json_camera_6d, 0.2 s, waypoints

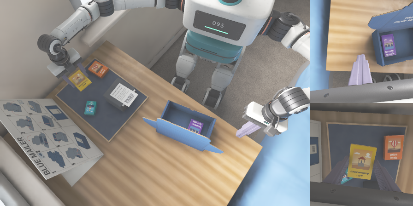R -364 -114 941, 4 36 93, 70 -67 23, 67. L 333 119 766, -21 49 85, -89 -46 4, 0. Base. Camera 932, -5 -36 -93
{"right": {"position": [-0.364, -0.114, 0.941], "rotation": [-0.708, -0.646, 0.285, 0.705, -0.671, 0.231], "gripper": 0.067}, "left": {"position": [0.333, 0.119, 0.766], "rotation": [-0.406, 0.743, -0.533, -0.889, -0.456, 0.040], "gripper": 0.000}, "base": [0.000, 0.000, 0.000]}

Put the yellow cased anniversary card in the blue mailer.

{"right": {"position": [-0.329, -0.105, 0.931], "rotation": [-0.810, -0.531, 0.249, 0.585, -0.765, 0.272], "gripper": 0.064}, "left": {"position": [0.333, 0.119, 0.766], "rotation": [-0.406, 0.742, -0.533, -0.889, -0.457, 0.040], "gripper": 0.000}, "base": [0.000, 0.000, 0.000]}
